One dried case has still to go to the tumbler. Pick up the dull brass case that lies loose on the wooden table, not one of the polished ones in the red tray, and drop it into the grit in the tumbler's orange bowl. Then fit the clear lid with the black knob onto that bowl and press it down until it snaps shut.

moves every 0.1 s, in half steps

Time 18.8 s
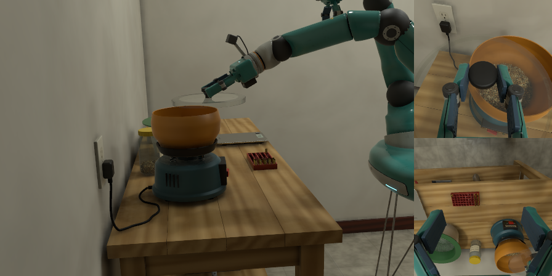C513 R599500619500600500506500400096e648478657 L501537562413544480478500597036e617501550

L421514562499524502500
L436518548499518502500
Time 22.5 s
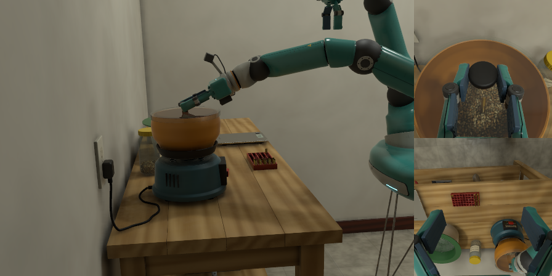C513 R599500619500600500506500400096e648478657 L483548575409541495495500600036e605518557

L501494498
L501492498
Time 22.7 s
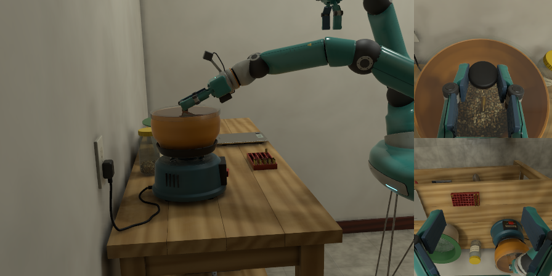C513 R599500619500600500506500400096e648478657 L483547575410543496495499600036e605518557

L501492498
L501492498
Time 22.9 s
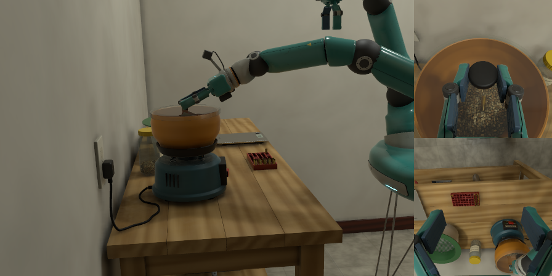C513 R599500619500600500506500400096e648478657 L483547575410544496495499600036e605518558

hold
hold
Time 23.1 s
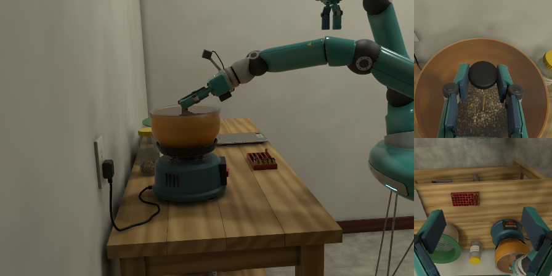C513 R599500619500600500506500400096e648478657 L483547575410544496495499600036e605518558

hold
hold
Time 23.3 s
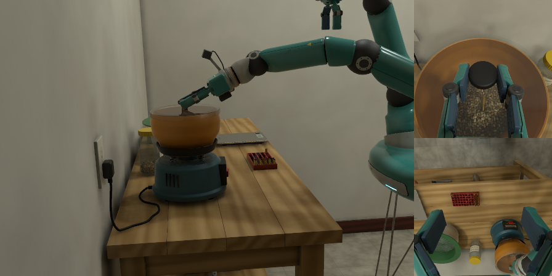C513 R599500619500600500506500400096e648478657 L483546575410544496495499600036e605518558

L502496501500500500523
hold
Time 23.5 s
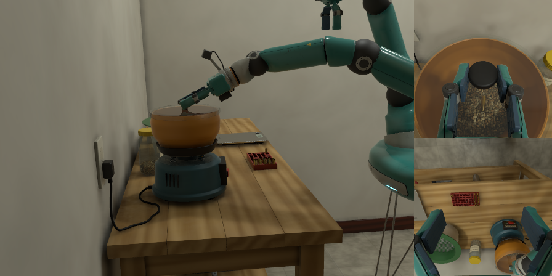C513 R599500619500600500506500400096e648478657 L483547575410544496495499600036e605518558

hold
hold
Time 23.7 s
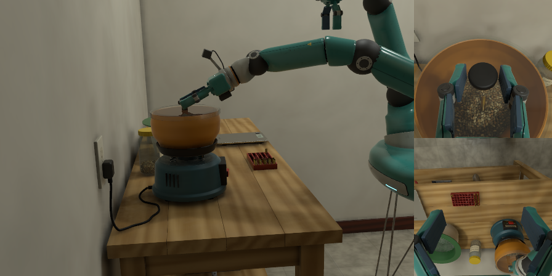C513 R599500619500600500506500400096e648478657 L483546575410544496495499600050e605518558

hold
hold
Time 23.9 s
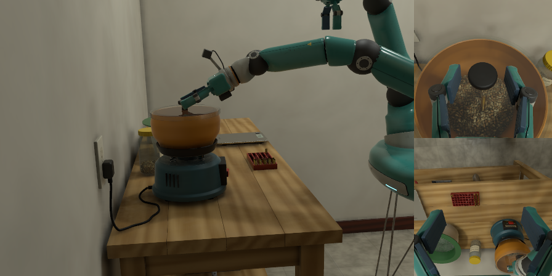C513 R599500619500600500506500400096e648478657 L483546575410544496495499600059e605518558

L504490500498500499511
L515466501
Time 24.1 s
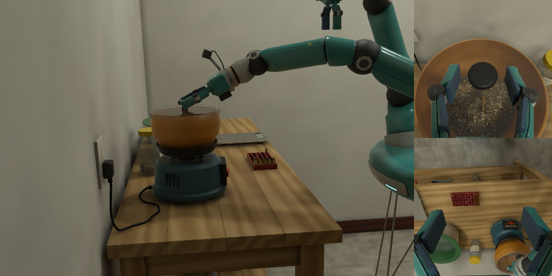C513 R599500619500600500506500400096e648478657 L483546575410544496495500600064e605518558

L529438503499500502523
L546422503
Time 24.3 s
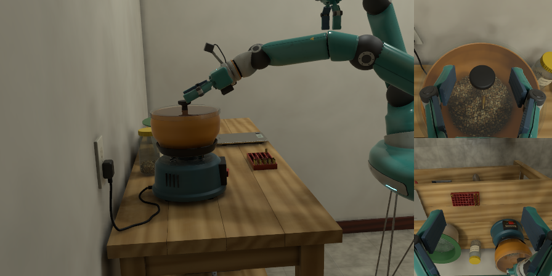C513 R598500619500600500506500400096e648478657 L486540575410544495495500600075e607513557

L557420503500500500521
L552434503
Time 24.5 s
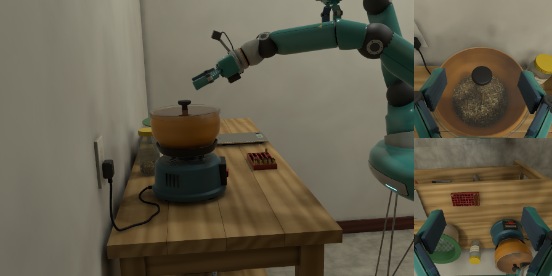C513 R599500619500600500506500400096e648478657 L492532576410543495495500600096e612506555

L538456502
L519478501
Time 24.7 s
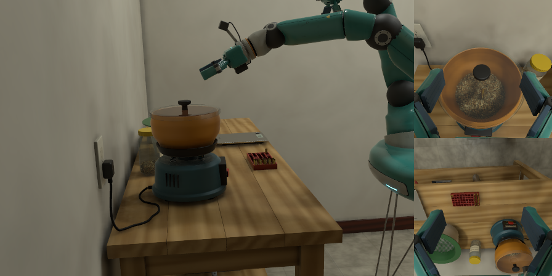C513 R599500619500600500506500400096e648478657 L496527576410543495495500600096e616502554

hold
hold
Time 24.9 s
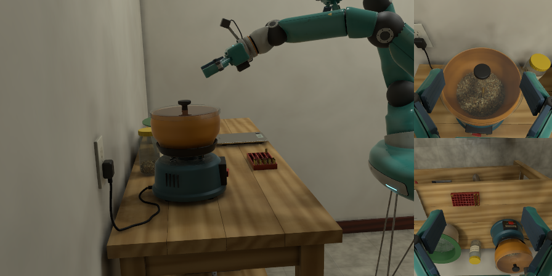C513 R599500619500600500506500400096e648478657 L497526576410544495495500600096e617501554

hold
hold
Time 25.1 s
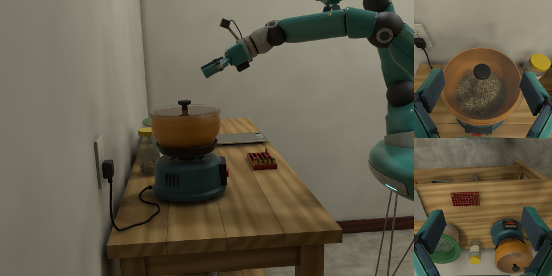C513 R599500619500600500506500400096e648478657 L497526576410544495495500600096e617501554

hold
hold
